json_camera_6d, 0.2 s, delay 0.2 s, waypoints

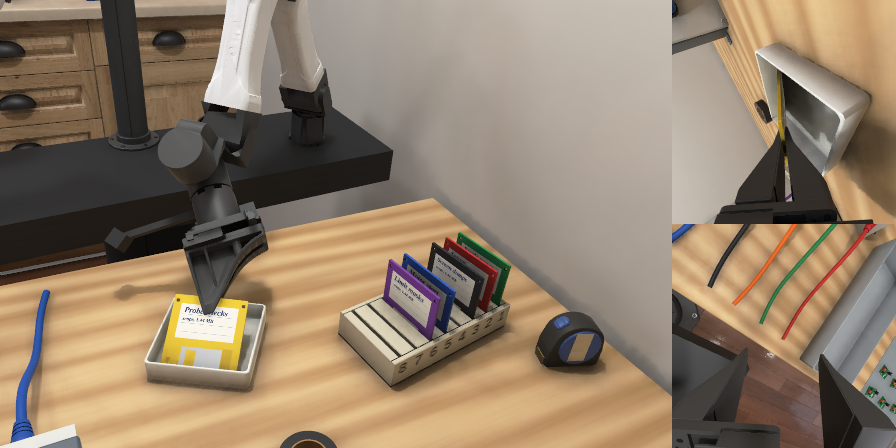R -573 -51 594, -2 99 14, -46 12 -88, 75. L -157 100 704, 34 86 -39, -3 42 91, 2. Camera 1325, 8 -84 -54
{"right": {"position": [-0.573, -0.051, 0.594], "rotation": [0.886, 0.079, -0.457, -0.463, 0.116, -0.879], "gripper": 0.075}, "left": {"position": [-0.157, 0.100, 0.704], "rotation": [-0.941, 0.295, -0.164, -0.026, 0.420, 0.907], "gripper": 0.002}}

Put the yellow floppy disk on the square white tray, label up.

{"right": {"position": [-0.573, -0.050, 0.594], "rotation": [0.886, 0.079, -0.456, -0.463, 0.116, -0.879], "gripper": 0.075}, "left": {"position": [-0.158, 0.099, 0.704], "rotation": [-0.941, 0.296, -0.164, -0.027, 0.418, 0.908], "gripper": 0.018}}
